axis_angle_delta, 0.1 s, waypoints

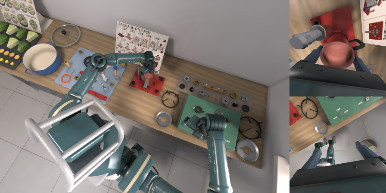R 356 -323 384, 0 0 -100, 0 -100 0, 110. L 593 112 137, 1 -2 -100, 97 -26 1, 92. Base. Camera 135 -178 1081, 30 20 -93, 60 -80 2

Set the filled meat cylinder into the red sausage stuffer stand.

right position: -0.1 0.0 0.0; rotation: 0.27 -0.96 0.02 0.1
left position: 0.0 0.0 0.1; rotation: -0.66 -0.75 -0.02 0.1; gripper: 8.2
base: 0.0 0.0 0.0
